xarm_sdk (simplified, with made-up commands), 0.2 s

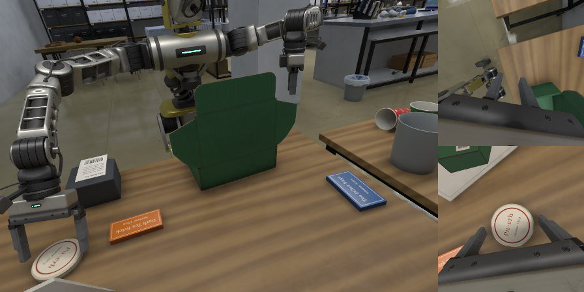R 622 -469 32, 41 -9 -91, -22 -98 0, 110. L 380 272 183, 0 2 -100, 88 -47 -1, 35. Base. Camera 1047 -221 448, -82 26 -51, 35 94 -8
right.set_servo_cartesian([621.5, -468.6, 32.2, -179.9, -24.8, -12.7])
right.set_gripper_position(849)
left.set_servo_cartesian([379.9, 272.3, 183.2, -179.5, -0.8, 61.7])
left.set_gripper_position(270)
base.move(0.0, 0.0, 0.0)

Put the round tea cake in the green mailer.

right.set_servo_cartesian([621.5, -467.6, 17.8, -179.9, -24.8, -12.7])
right.set_gripper_position(850)
left.set_servo_cartesian([379.8, 272.3, 183.1, -179.5, -0.8, 61.7])
base.move(0.1, 0.0, 0.0)
